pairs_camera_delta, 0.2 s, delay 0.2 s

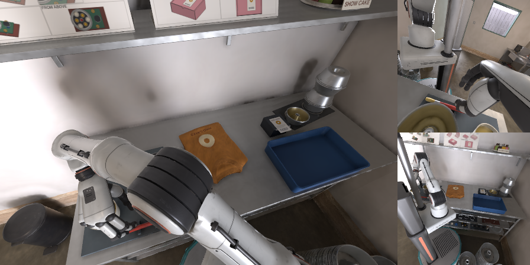R -238 288 562, 33 66 68, 23 64 -73, 41, tips 22 35 176, 33 97 178, 9 97 178, -14 57 94, -30 55 84. Base. Head 26 50. Camera 1645, 0 -64 -77

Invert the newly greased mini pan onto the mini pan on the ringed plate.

position x=+7 y=-85 z=+48 rotation rx=+3.1 ry=-7.2 rz=+16.0 grip=-1 thumb thumb_x=+0 thumb_y=-1 thumb_z=+0 ring ring_x=+0 ring_y=+0 ring_z=+0 little little_x=+0 little_y=+0 little_z=+0 | base forward=+0 left=+0 turn_left=+0.0
